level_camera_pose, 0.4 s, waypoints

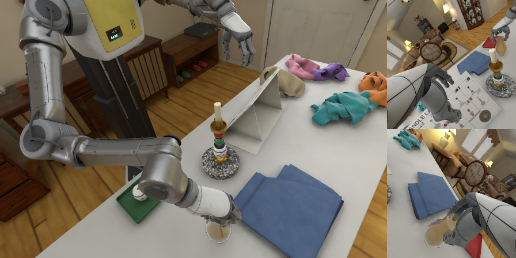R -3 556 217, 1 100 -2, 99 -1 -14, 40, tips 14 21 134, 26 78 136, 6 78 136, -11 47 60. L 112 348 690, 0 100 0, -66 0 75, 67, tips 12 -9 134, 26 -93 135, 6 -93 135, -11 -44 72. Camera 1492, -9 70 71, 99 12 0
R499639304501600498599499486040t500500500i500500500m500500500r500500500 L528587422500600500434500575067t500500500i500500500m500500500r500500500

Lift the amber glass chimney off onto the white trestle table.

R499641304501600498599499486041t500499500i500501500m500501500r500499500
